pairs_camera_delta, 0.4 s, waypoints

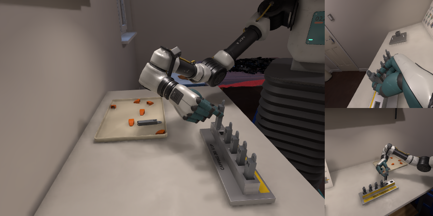R 154 11 527, 89 41 19, 3 37 -93, 4, tips 16 33 124, 16 59 126, 7 45 63, -10 43 56, -22 42 51. Base. Camera 366, -4 -90 -44

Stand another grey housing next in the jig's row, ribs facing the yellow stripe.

position x=+13 y=+5 z=+2 rotation rx=+3.1 ry=+1.8 rz=-5.2 grip=-4 thumb thumb_x=+1 thumb_y=+8 thumb_z=-2 index index_x=+2 index_y=-9 index_z=-3 middle middle_x=+0 middle_y=+0 middle_z=+0 ring ring_x=+0 ring_y=+0 ring_z=-1 little little_x=+0 little_y=+0 little_z=+0 | base forward=+0 left=+0 turn_left=+0.0
